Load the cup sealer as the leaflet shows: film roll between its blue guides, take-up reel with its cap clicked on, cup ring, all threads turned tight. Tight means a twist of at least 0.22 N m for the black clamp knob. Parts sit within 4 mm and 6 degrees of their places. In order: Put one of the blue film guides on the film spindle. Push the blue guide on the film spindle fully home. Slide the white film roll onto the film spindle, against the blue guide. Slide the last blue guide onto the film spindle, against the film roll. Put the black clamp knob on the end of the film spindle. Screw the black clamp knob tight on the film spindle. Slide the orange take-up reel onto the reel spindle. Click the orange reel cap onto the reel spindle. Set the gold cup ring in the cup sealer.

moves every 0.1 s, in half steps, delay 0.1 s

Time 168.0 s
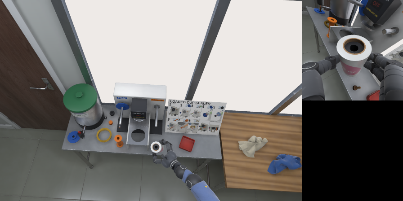C560 R519845357452552570560461570063t500457672i515543675m485542675e615759210

R453460473523480477500
R448464479523480477500e502494502
R444470484523480479500e497504508
R439472490523480479500e493514509
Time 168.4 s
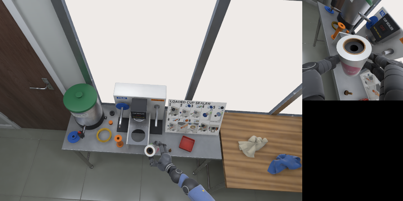C560 R510837352450549572541440569063t500456672i515543675m485542675e616756209

R433478491523480477500e490522513
R432480495523480477500
R428484498523480477500
R425488502523480479500
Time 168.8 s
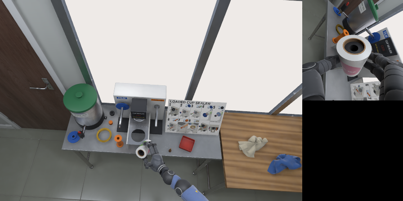C560 R496832350447545572520424562063t500456672i515543675m485542675e614761212

R423490504523480479500
R422490508523480479500
R420494509523478479500
R420496511523478479500e468542540
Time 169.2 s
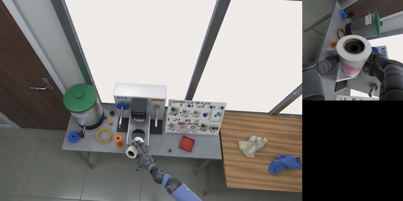C560 R481830352444541572498413549063t500456672i515543675m485542675e608772217

R419498513523478479500e468538542
R421498514525478481500e468536542
R425498514524476483500e468534540
R427496514524476483500e468532540
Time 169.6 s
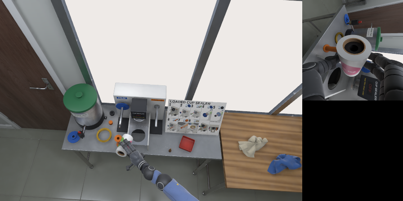C560 R464831355438538569477408531063t500456672i515543675m485542675e601781227

R433496515522476483500
R440496512522478485500
R454494510517482490500
R471496504511488493500
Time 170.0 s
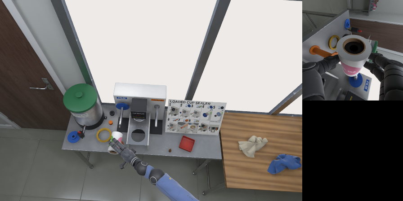C560 R449830359431534564463408509063t500456672i515543675m485542675e594788236

R486494500506494497500
R494494499
hold
hold
